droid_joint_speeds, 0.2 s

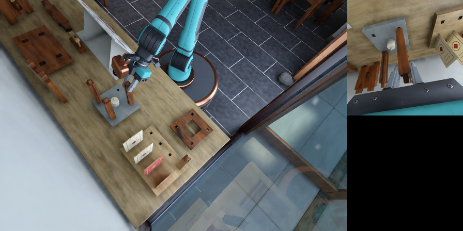R joints -43 -14 113 -16 48 27, 510 352 206, 54 23 -81, -39 92 0, 26. Camera 561 812 919, -25 -35 -90, -93 34 12

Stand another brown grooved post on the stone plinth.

[0.00, 0.01, 0.08, -0.02, -0.08, 0.03, 1.00]
